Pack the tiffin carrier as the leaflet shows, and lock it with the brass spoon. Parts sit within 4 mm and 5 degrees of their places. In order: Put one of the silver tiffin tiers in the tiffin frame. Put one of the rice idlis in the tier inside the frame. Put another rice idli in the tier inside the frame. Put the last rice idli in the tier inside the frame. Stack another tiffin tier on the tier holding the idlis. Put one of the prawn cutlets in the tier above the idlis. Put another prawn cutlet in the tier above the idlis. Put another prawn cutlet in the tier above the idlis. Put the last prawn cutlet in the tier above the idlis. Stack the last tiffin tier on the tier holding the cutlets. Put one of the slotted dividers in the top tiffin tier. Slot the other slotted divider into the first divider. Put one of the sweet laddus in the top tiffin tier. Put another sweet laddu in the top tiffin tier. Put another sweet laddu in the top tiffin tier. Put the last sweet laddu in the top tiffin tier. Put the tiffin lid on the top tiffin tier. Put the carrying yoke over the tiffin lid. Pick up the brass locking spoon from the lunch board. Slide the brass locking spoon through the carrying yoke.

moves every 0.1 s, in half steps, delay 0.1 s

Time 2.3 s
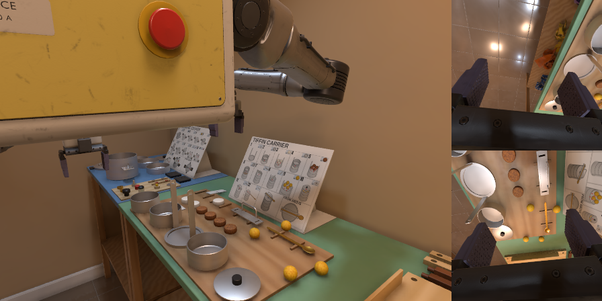C512 R500536482500600500581500558094e565497433 L397555442500600500581500558094e366521367

hold
B501500498
B502500493
B505500487
B507500480
B510500473
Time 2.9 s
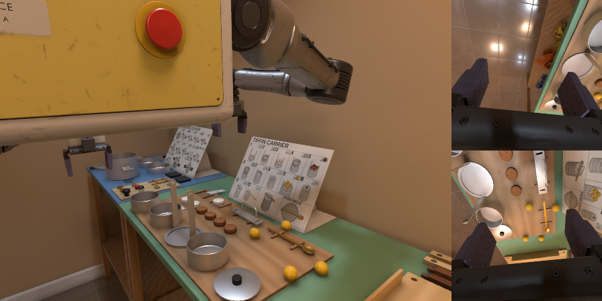C512 R505536482500600500583500555094e568497430 L400555446500600500583500555094e367522372

B512501466
B515501460
B518501454
B521503449
B523504444
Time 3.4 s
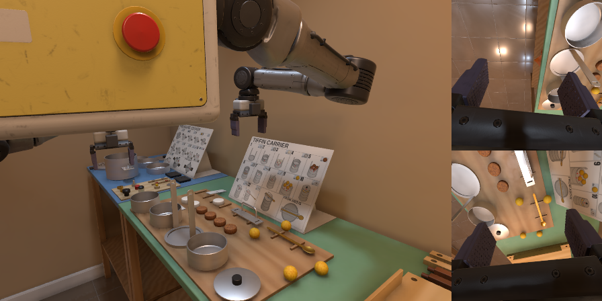C512 R523536480500600500591500541094e578496419 L415555461500600500591500541094e370521393

B525505439
B528507434
B530509430
B532511427
B533514424
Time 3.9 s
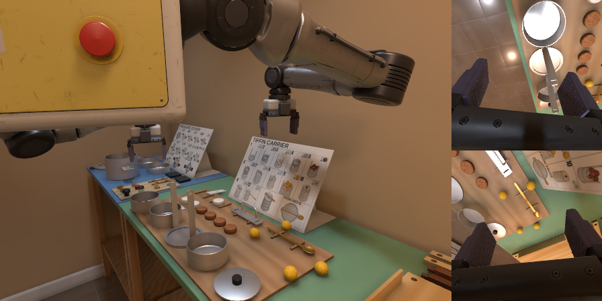C512 R551536469500600500599500514094e586496398 L441555481500600500599500514094e378521426

B534517421
B535519418
B535522417
B533525416
B532527416
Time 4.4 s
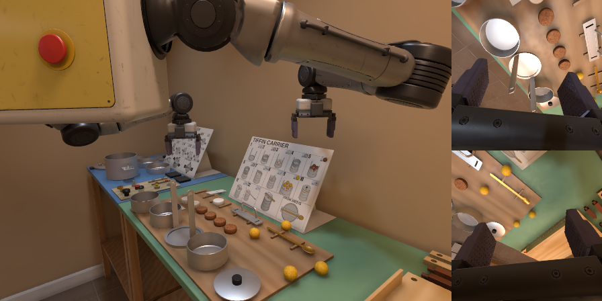C512 R569536448500600500599500483094e582496370 L469555494500600500599500483094e392521460

B531529416
B528531416
B525532418
B523532420
B520532422
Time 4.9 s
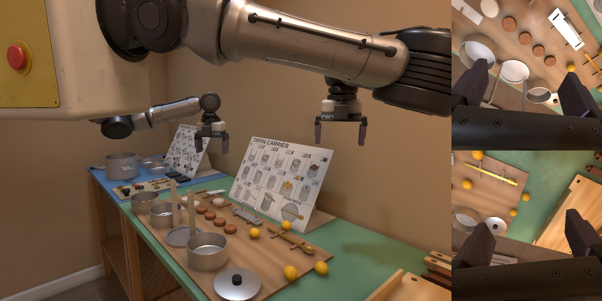C512 R575536422500600500590500456094e562496342 L491555494500600500590500456094e411521487

B516531425
B514530428
B512528432
B509527436
B506525441
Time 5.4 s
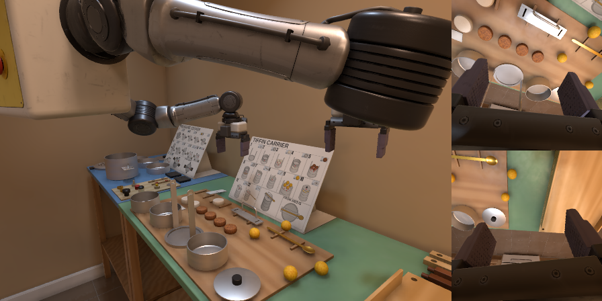C512 R568536391500600500573500432094e536496319 L508555484500600500573500432094e428521499

B505522446
B504519451
B502517457
B501514463
B501512469
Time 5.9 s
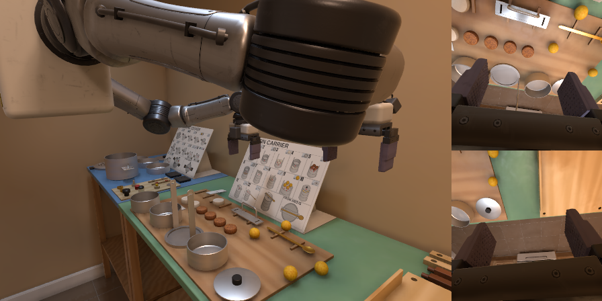C512 R559536374500600500562500421094e513497307 L515555475500600500562500421094e439521503

B500509475
B500506483
B500504490
B500502496
hold
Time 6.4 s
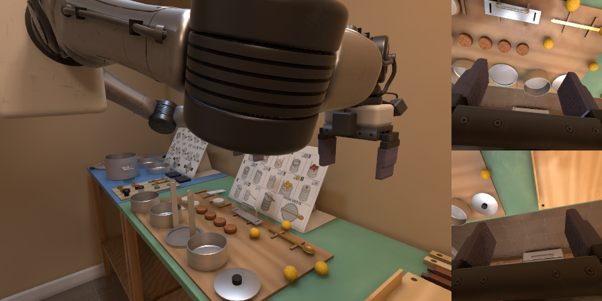C512 R555536367500600500557500418094e505497303 L517555471500600500557500418094e443521503

hold
hold
hold
hold
R472486516497498503500 L475486505499502502500e487500521
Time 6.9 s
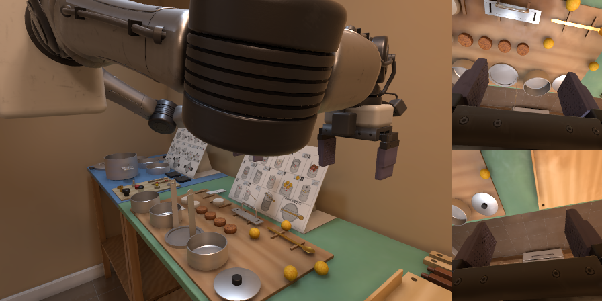C512 R555536367500600500557500418094e506497303 L517555471500600500557500418094e443522503

R441472534496496507500 L446468510496504505500e475488551
R415462551494492511500e515494513 L421454517493504508500e468466582
R402456559492492512500e527480519 L408444519493504508500e462442599
R393450560491492514500e535474528 L399440520493506510500e457424602
R393450560491492516500e540480540 L397440520492506512500e457412595
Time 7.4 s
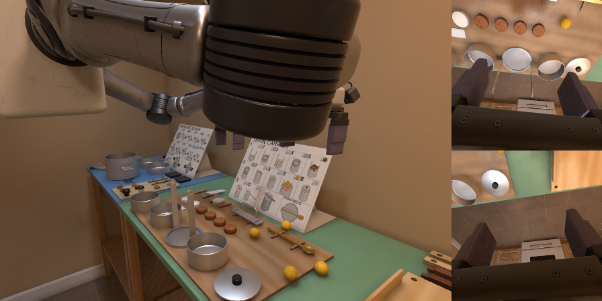C512 R533526380491599494562500421094e511493307 L496543475494600495553499415094e434511524

R390448562491492516500e546484552 L393440519492506512500e454412586
R390448564493492517500e551484564 L395438519492506512500e447422575
R392450562493492517500e554478576 L395438519490506512500e442434563
R392450562493490517500e558466590 L395438519490506512500
R392448562493490517500e557454598 L395438519492506512500
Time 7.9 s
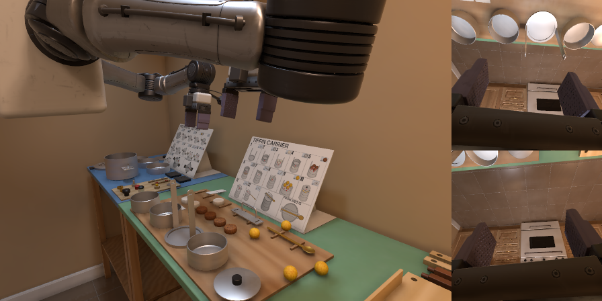C512 R501511399478596484569504427094e525488326 L465525481483598488548498412094e419492543

R398450558493492515500e549446602 L395438519493506510500e429454545
R418460547494494513500e536458591 L397438520491506510500e423442543
R438472535496496511500 L395438519490504512500e419450537
R467484519 L398440518490504512500
L405444516493506510500
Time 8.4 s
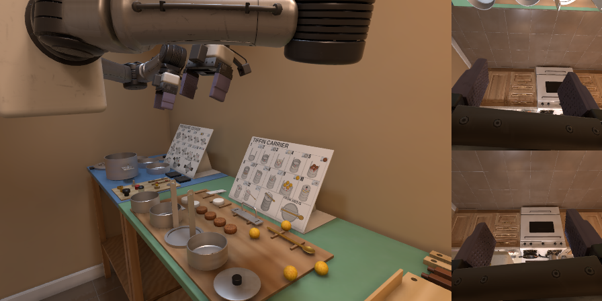C512 R485503408471593479571507430094e533479346 L441510486475595482545495411094e398480554

L424456514493506508500
R500500500 L446468510
L473484506497502503500
L491494501
L500498500499500502500
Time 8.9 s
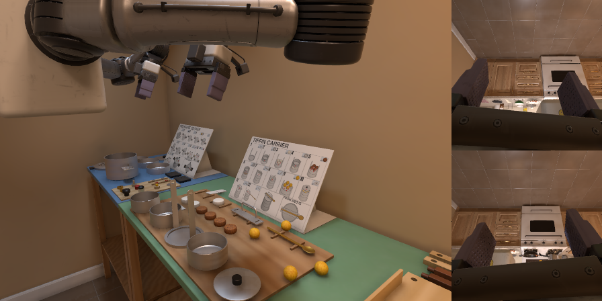C512 R485503408471593480571507430094e533479346 L428503488471593479542493410094e387476556

L500500500
L500506500500500500460
L504530499499508496460
L509560499501516492460
L511590497500524487500
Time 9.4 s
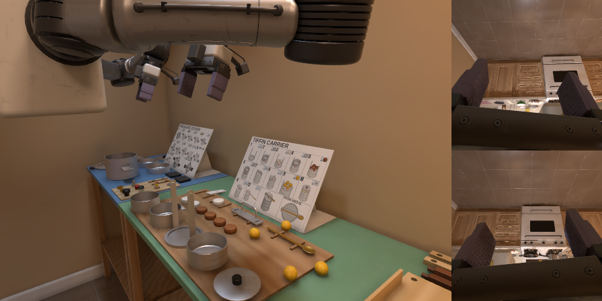C512 R485503408471593480571507430094e533479346 L430512488473594481535492407094e388480556

L515610499499528483500
L515618499502530482500
L515618499502532482500
L510620495504532482460e492556487
L503618490503532484460
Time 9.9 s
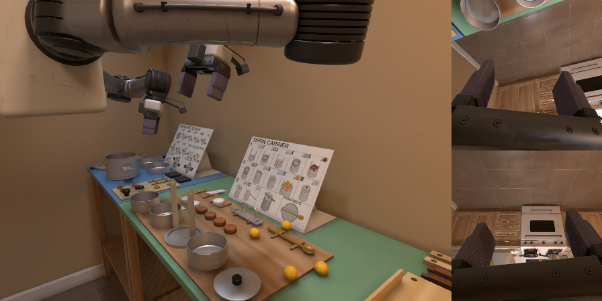C512 R485503408471593480571507430094e533479347 L433544487483598489504490401065e385497552

L493616483503532484460
L484614476505532485463
L477614474505532485500
L476612471504530487500
L474608471506530487500e494550473
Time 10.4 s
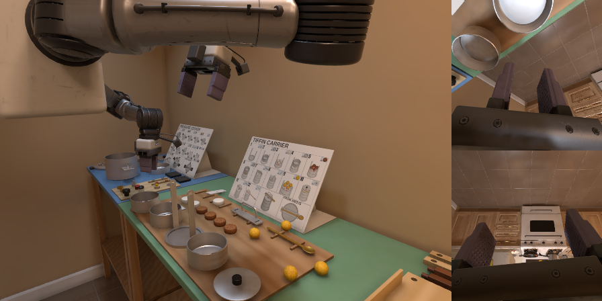C512 R484503408471593480571507430094e533479347 L428576480494600496474494404024e382513546

L476602471506528487500e498544474
L481580479505522491500
L486556485504516495500
R500500500 L494528492503508497500
hold
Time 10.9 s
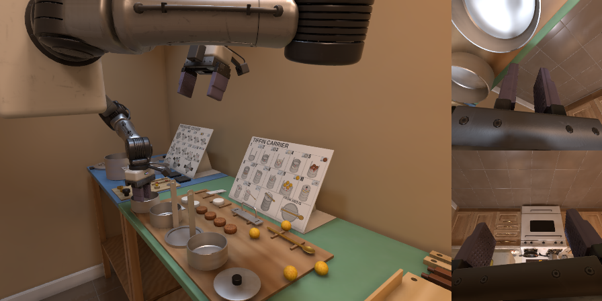C512 R484503408471593480571507430094e533479347 L424592475500600500459500409024e381522541

hold
hold
L499500502
L504502499
L522512490
L541524482
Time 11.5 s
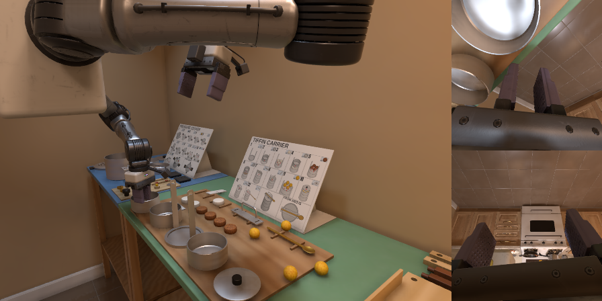C512 R484503408471593480571507430094e533479347 L427594474500600500459500409024e383523540

L554534475
L554540475
L537544482
L517546493
L504544499
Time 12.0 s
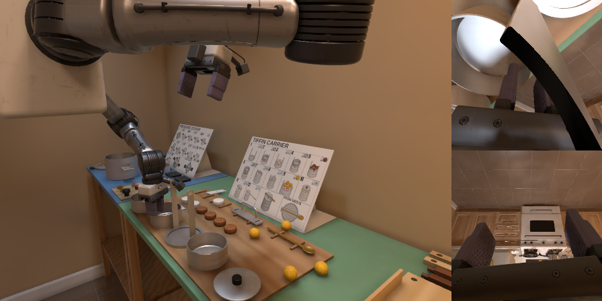C512 R484503408471593480571507430094e533479347 L437604470499600500459500409024e393531533

L500536500
L500520500
hold
hold
L500500500498500499476
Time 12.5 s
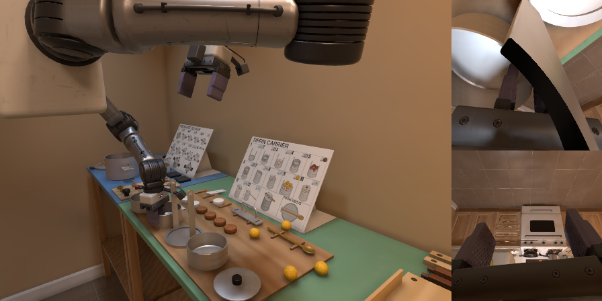C512 R484503408471593480571507430094e533479346 L437609470500600500459500409024e392532531

hold
hold
hold
hold
hold
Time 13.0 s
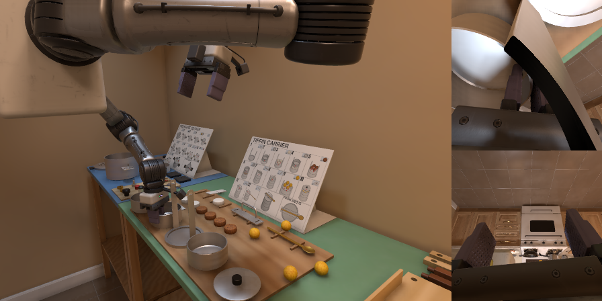C512 R484503408471593480571507430094e533479346 L437609470500600500459499409007e392532531

hold
hold
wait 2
L500468500e507486511
L500432500e508472521
L501400503
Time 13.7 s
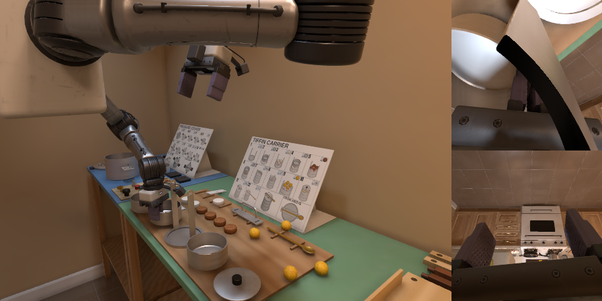C512 R485503408471593480571507430094e533479346 L437599470500600499459499409006e393529534

L500384500
L501374498
L500374500e521456526
L501374498502502501500e530454524
L508380494502506501500e544456514
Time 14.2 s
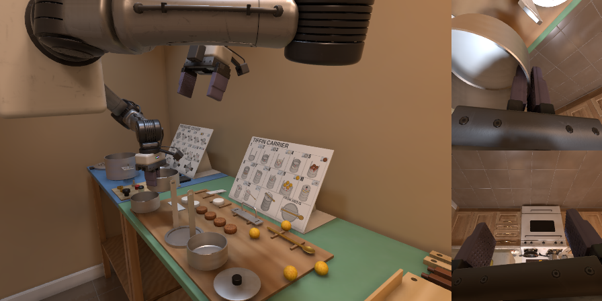C512 R484503408470593480571507430094e533479346 L437569469500600500459500409006e397518541

L529410467500522500500e576470491
L555446440500540500500
L572490420500552500500
L572520418500556500500
L557528432500546500500
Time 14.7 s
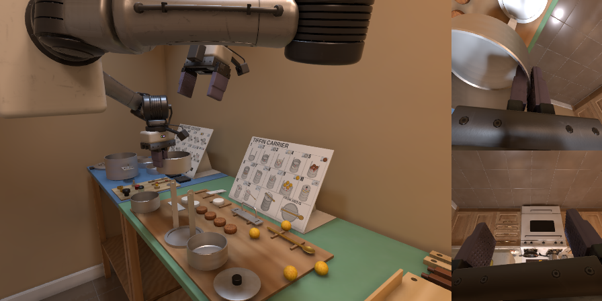C512 R484503408471593479571507430094e533479347 L452559452499600500425500434006e423515531

L543522451501532498500
L522512476501518498500
hold
hold
hold
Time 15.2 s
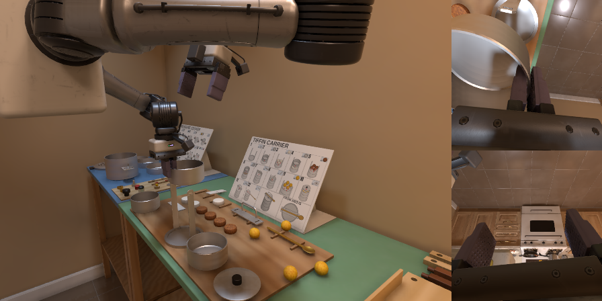C512 R484503408471593480571507430094e533479347 L456561447500600500418500442006e430516525

L499524496
L495550494500498500500
L490574493
L490588493
L492596493
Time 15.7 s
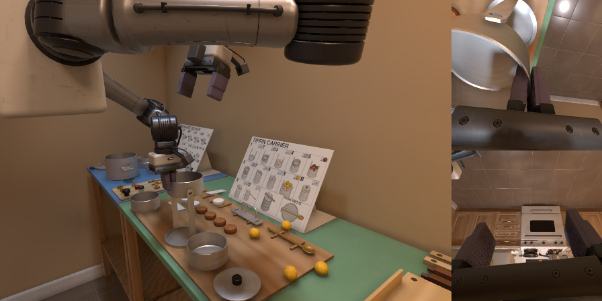C512 R484503408471593480571507430094e533479346 L455576446500600500419500442006e426523522

L492596493e480536483
L491594495e481534481
L491592495e481534479
L493580496
L497564497
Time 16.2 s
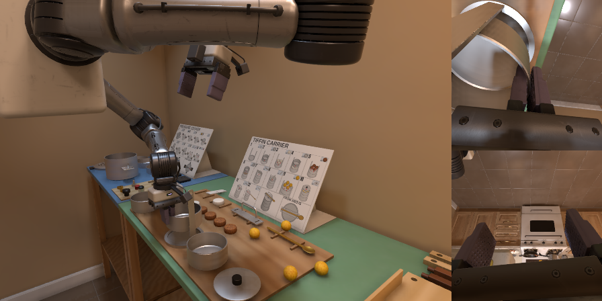C512 R484503408471593480571507430094e533479347 L452601444500600500419500442006e421533516

L500544500
L500526500
L500510500
L500502500
L500500500
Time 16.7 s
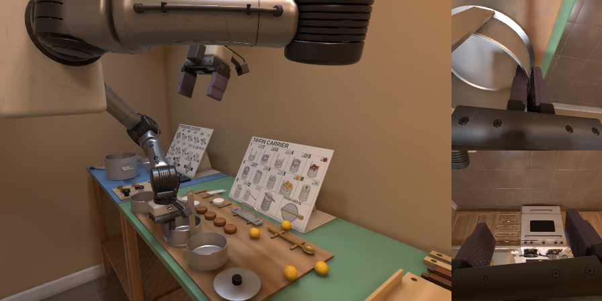C512 R484503408471593480571507430094e533479347 L452608444500600500419500442006e419535514

hold
L500500500500500500514
hold
hold
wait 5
L500472500
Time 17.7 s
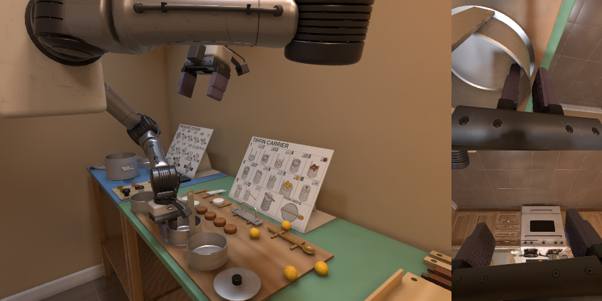C512 R484503408471593480571507430094e533479346 L452608444500600500419500442020e419535514

L500440500
L501414503
L503402503500500500536e521460526
L517400514
L536412530501498503500
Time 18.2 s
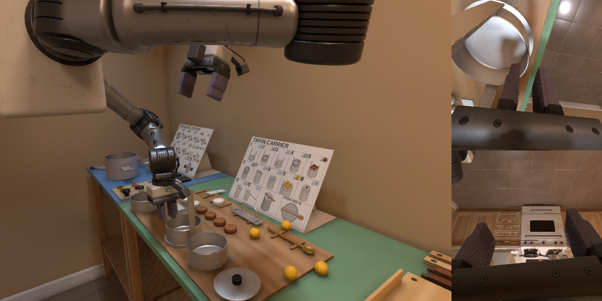C512 R484503408471593480571507430094e533479346 L453588445500600500419500442020e424527520

L559456552505496506500
L579500569506494506500
L589522577506492506500
L590526579506492506500
L578528584506494506500
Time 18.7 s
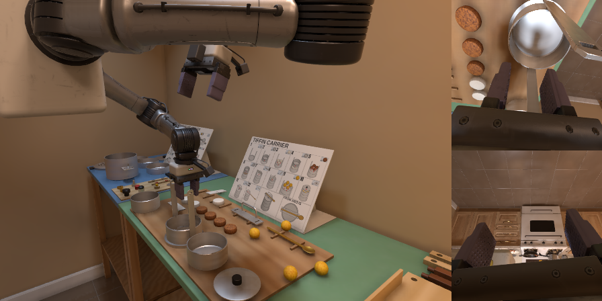C512 R484503408471593480571507430094e533479346 L474584463495600505422499437055e428518524

L561530591507494504500
L521530599507492504500e486484525
L479532607507492504500
L451530608507494504500
L439528600507494504500
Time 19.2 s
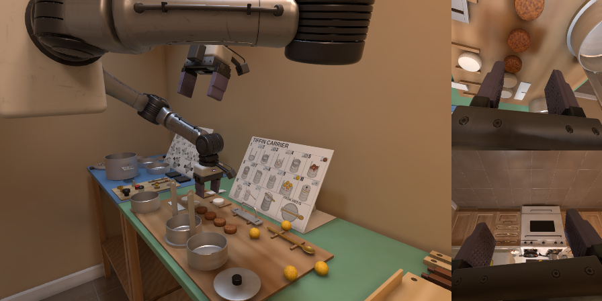C512 R484503408471593480571507430094e533479346 L477592490489599510426499432056e421515531

L438526596507494504500
L441526593507494504500
L453520575505494504500e455488528
L467514550503496503500
L486506525
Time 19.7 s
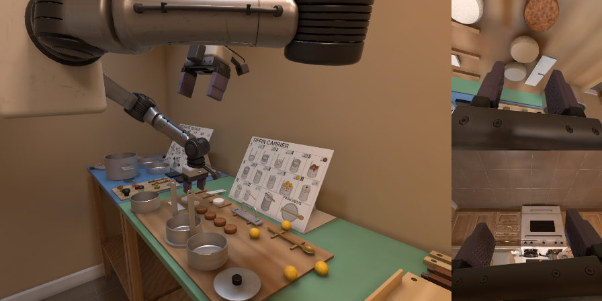C512 R484503408470593480571507430094e533479346 L464597511485598514430500429056e408513540

L494502506
hold
hold
L511520491
L521540481
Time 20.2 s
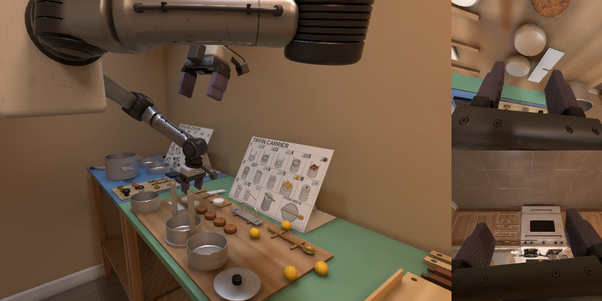C512 R484503408471593480571507430094e533479346 L463599512485598515430500429056e408514540

L522552476
L519554481
L510546488
L504536495
L500520500
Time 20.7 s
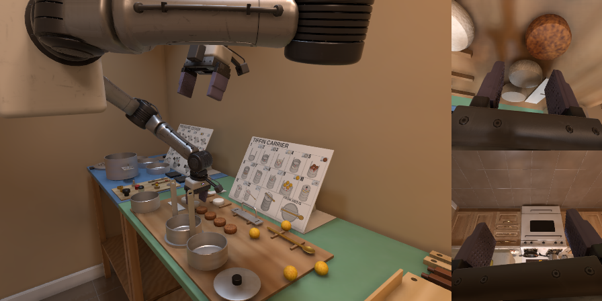C512 R484503408471593480571507430094e533479347 L467612508485598515430500429056e413522532

hold
hold
L499500502500500500497
L500500500500500500496
hold
L500500500500500500497
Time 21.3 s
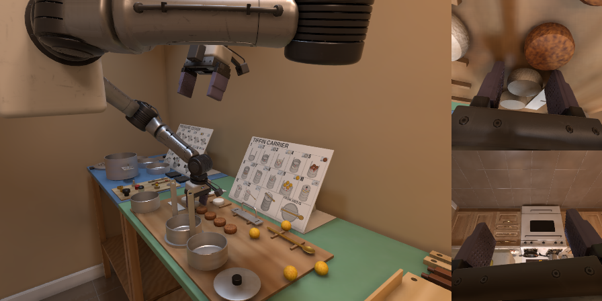C512 R484503408471593480571507430094e533479346 L467613508485598515430500429052e413522531

hold
L500500500500500500497
hold
hold
hold
L500500500500500500497
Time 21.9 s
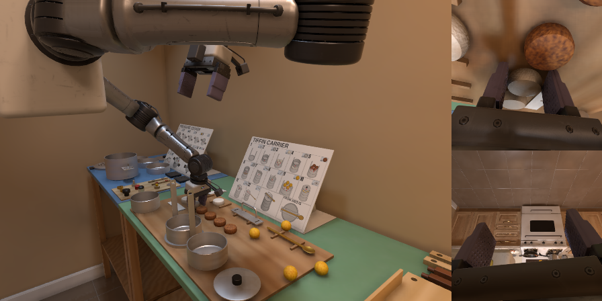C512 R484503408471593480571507430094e533479346 L467613508485598515430500429046e413522531

L500500500500500500496
L500500500500500500508
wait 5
L506472494
L518446483
L542442459e540478494
L564452432e564488470
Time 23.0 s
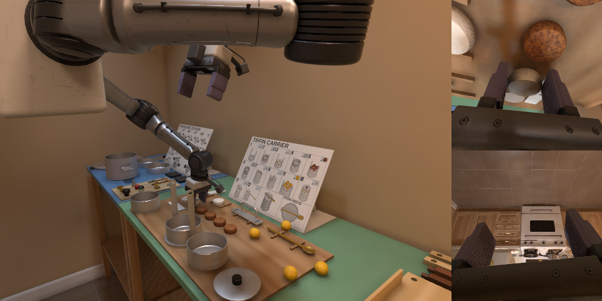C512 R484503408470593480571507430094e533479346 L471604504485598515430500429046e417519532

L577456417e573494454
L575456417e574496446
L563452413500498500500e567492448
L543450411
L496450413
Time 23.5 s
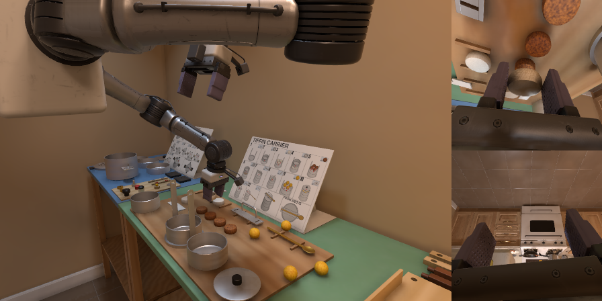C512 R485503408471593480571507430094e533479347 L488593483485598515431500428046e434517519

L451450417
L420454428
L412456432
L411458436e490506505
L416468440e494508500
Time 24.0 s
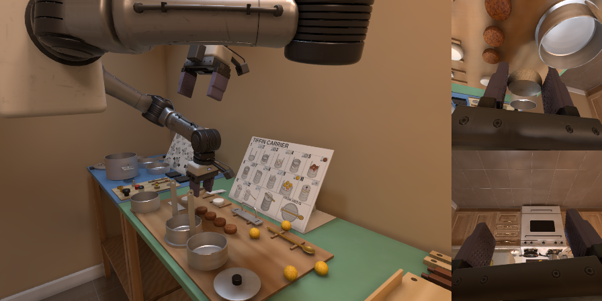C512 R484503408470593480571507430094e533479346 L472580462485598515431501428046e433518521

L443500461
L474532483
L492528498
L498510499
hold
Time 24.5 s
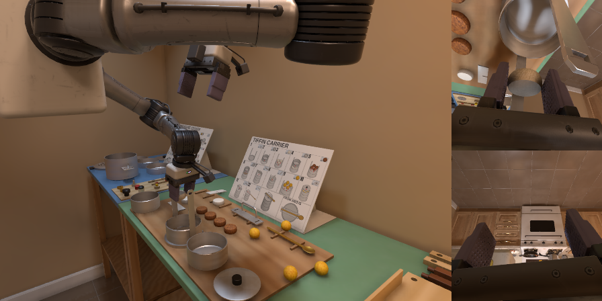C512 R484503408471593480571507430094e533479346 L462581455485598515431500428046e431521519

hold
L499526502
L499554502
L500568500
L503568499500502500500
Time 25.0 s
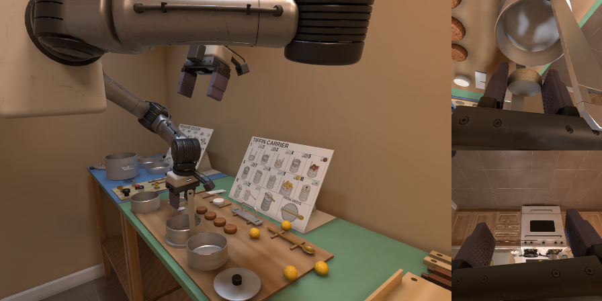C512 R484503408471593480571507430094e533479347 L462593455484598515430500428046e429525517

L500570500
L498566499
L499554502
L499540502
L499530502
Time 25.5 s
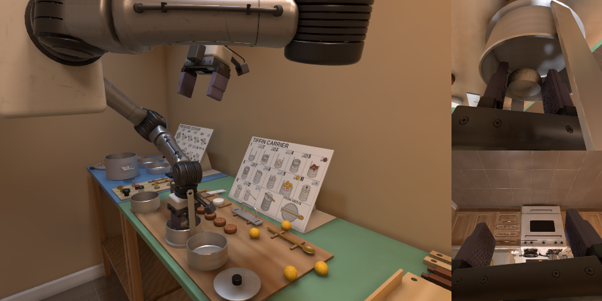C512 R484503408471593480571507430094e533479347 L462607455484598515430500429046e427531512

L500524500
L500512500
L500504500
L500500500500502500500
hold
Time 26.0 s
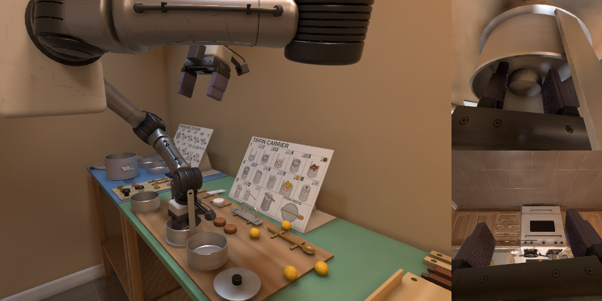C512 R484503408471593480571507430094e533479346 L462610456484598515429500429046e427533511

hold
L500500500500500500510
L500500500500500500505
hold
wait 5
L501474498e510486509
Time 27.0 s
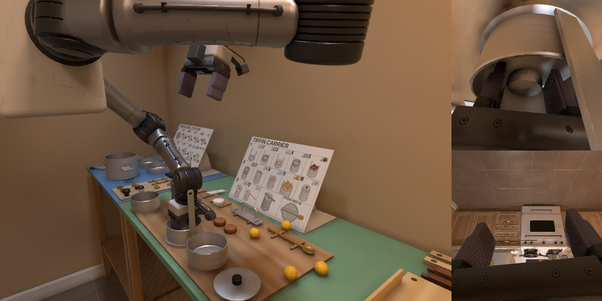C512 R484503408471593480571507430094e533479346 L462610456485598515429500429051e427533511

L501444496e513474519
L503420499e513468525
L500410500e512464527
L500402500
L505406506500496500505
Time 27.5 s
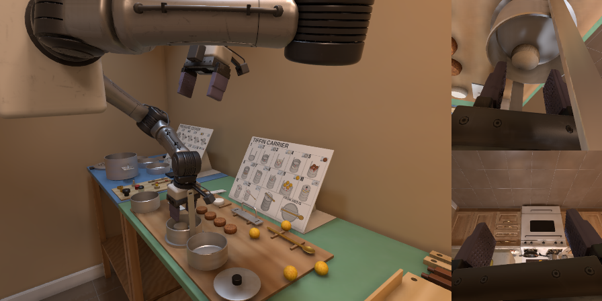C512 R484503408471593480571507430094e533479346 L462589455485598515429500429051e430524517

L528436532499488496500
L552472561499478491500
L568506583497470489500
L575526593496466486500
L568536602496464486500e473494527
